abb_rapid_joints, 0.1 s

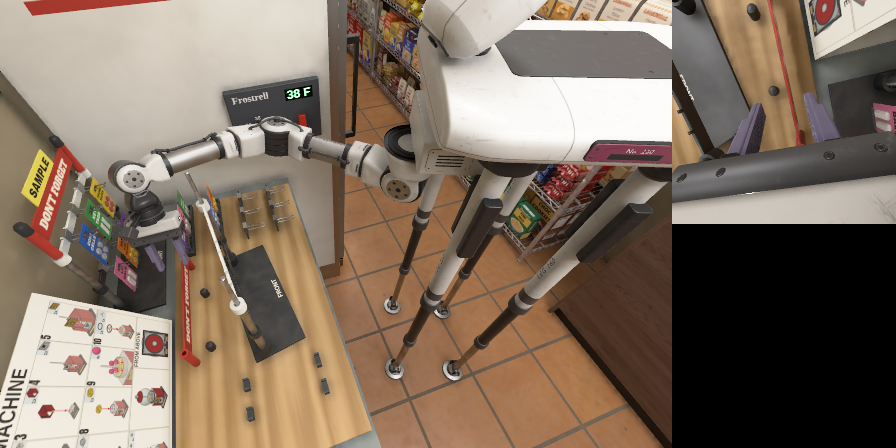R joints 23 93 -80 72 111 -90 -60, 804 216 1037, -16 36 -92, 93 37 -2, 46. Torso joints 667. Base. Camera 371 592 1683, 5 -62 -78, -100 -6 -1
MoveAbsJ [23.3,93.4,-79.8,72.4,111.3,-90.4,-59.9], vmax, fine, tool0;
g_MoveTo 46.4;
Set_torso [667.3];
Set_base [0.0,0.0,0.0];

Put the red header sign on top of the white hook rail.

MoveAbsJ [24.1,90.8,-80.3,72.4,109.1,-88.8,-62.3], vmax, fine, tool0;
Set_base [-0.1,0.0,0.0];
